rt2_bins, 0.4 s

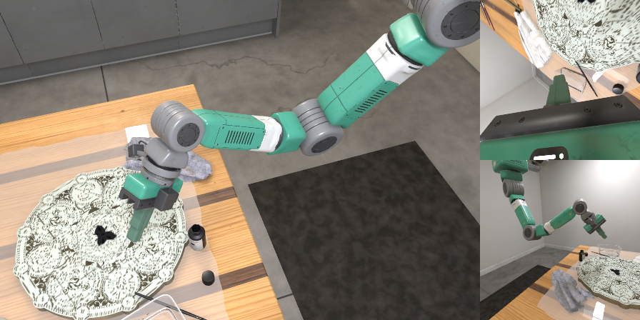R 236 -580 167, 50 -43 -75, -54 53 -66, 0. Base. Camera 646 -420 884, -62 5 -78, 8 100 1

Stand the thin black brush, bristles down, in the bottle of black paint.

0 128 128 128 128 128 128 255 172 139 120
